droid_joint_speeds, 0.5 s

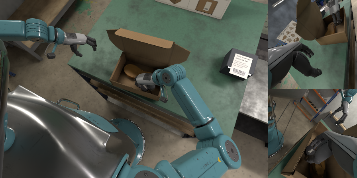R joints 43 40 -56 110 76 -69 -41, 373 -94 40, 1 0 -100, -6 100 0, 37, tips 16 19 125, 21 71 125, 4 71 125. L joints 85 76 -99 132 58 -40 27, 397 231 121, 4 -3 -100, -77 63 -5, 60, tips 15 -9 124, 21 -84 125, 5 -84 125. Torso joints 360. Base. Camera 156 -206 707, 26 22 -94, 45 -89 -8

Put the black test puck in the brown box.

[-0.04, -0.02, -0.02, -0.07, -0.03, 0.06, -0.07, 0.67, -0.003, -0.029, 0.005, 0.001, 0.017, 0.004, 0.000, 0.010, 0.003, 0.00, 0.00, 0.00, 0.00, 0.00, 0.00, 0.00, 0.38, 0.000, 0.000, 0.000, 0.000, 0.000, 0.000, 0.000, 0.000, 0.000, 0.000, 0.000, 0.000, 0.000]
